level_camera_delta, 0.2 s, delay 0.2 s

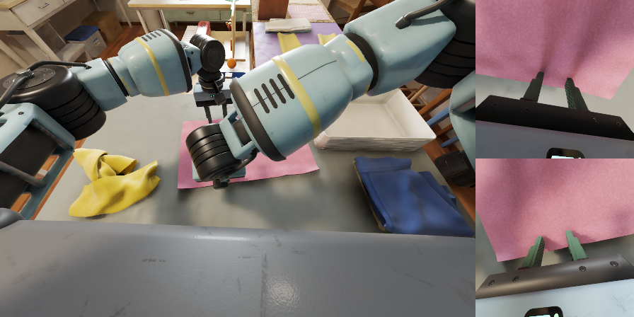R -44 410 188, -3 97 26, 99 0 12, 42. L -71 411 403, 2 99 -10, -99 1 -12, 42. Base. Camera 428, 0 86 51, 100 0 0

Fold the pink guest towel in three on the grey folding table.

R503502501500499500493 L503504500500500500493 B500500500
